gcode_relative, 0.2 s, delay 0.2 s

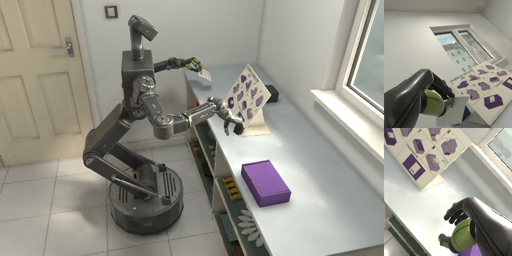R 471 -349 913, -1 0 -100, 94 35 -1, 31, tips 15 24 124, 21 70 125, 4 70 125, -12 71 122, -27 73 109. L 415 361 938, 68 -57 -46, -37 29 -89, 0, tips 16 -41 124, 22 -52 125, 4 -52 125, -12 -50 121, -27 -49 109. Base. Camera 51 -1717 1905, 13 82 -56, 99 -15 1

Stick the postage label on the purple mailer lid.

T1 G91 G1 X0.1 Y0.5 Z0.2 A0.0 B0.0 C0.0 S31.1
T2 G91 G1 X0.1 Y0.6 Z-0.3
M100 (base) -0.9 -33.9 0.5
